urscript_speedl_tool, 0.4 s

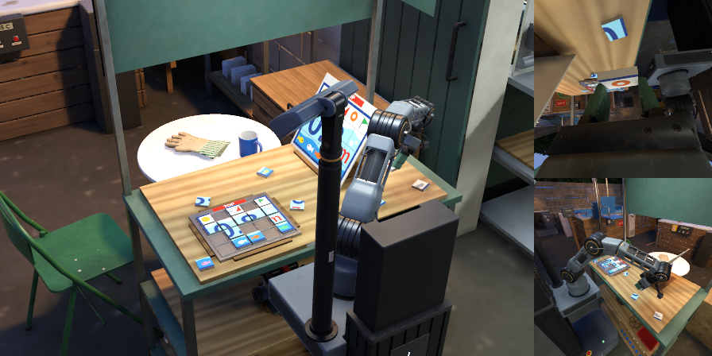R 395 1239 1883, -48 81 -35, 59 0 -80, 45. Base. Camera 1419, 0 57 82, 100 1 0

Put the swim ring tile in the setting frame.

speedl(in_tool([-0.155, -0.113, 0.161, -0.32, -0.01, -0.45]), a=5)
rq_move(158)
set_base([0.000, 0.000, 0.000])
